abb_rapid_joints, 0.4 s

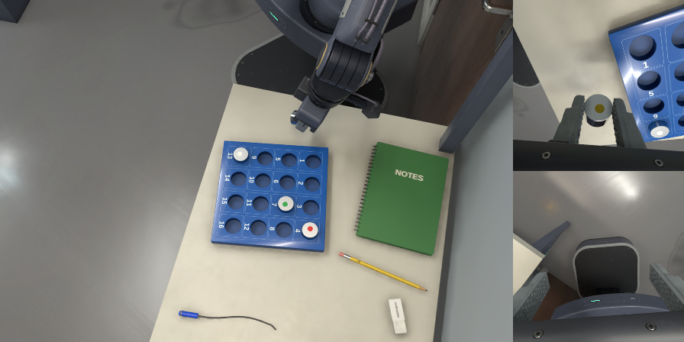R joints -46 36 -10 62 -10 96 37, 445 26 1082, 0 0 -100, 0 -100 0, 110. L joints 15 1 -26 113 -1 55 -101, 309 403 884, 11 -21 -97, 87 50 -1, 30. Torso joints 419. Camera 615 793 1758, -17 -36 -92, -86 51 -4
T_ROB_R: MoveAbsJ [-45.8,35.6,-9.7,61.6,-10.3,95.5,37.4], vmax, fine, tool0;
T_ROB_R: g_MoveTo 110.0;
T_ROB_L: MoveAbsJ [14.6,1.4,-25.9,113.4,-1.2,55.2,-101.1], vmax, fine, tool0;
T_ROB_L: g_MoveTo 30.0;
Set_torso [419.0];

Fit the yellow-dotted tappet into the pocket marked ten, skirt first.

T_ROB_R: MoveAbsJ [-45.8,35.5,-9.7,61.7,-10.3,95.5,37.4], vmax, fine, tool0;
T_ROB_L: MoveAbsJ [6.0,8.1,-21.0,107.5,-22.8,58.2,-75.4], vmax, fine, tool0;
T_ROB_L: g_MoveTo 0.0;
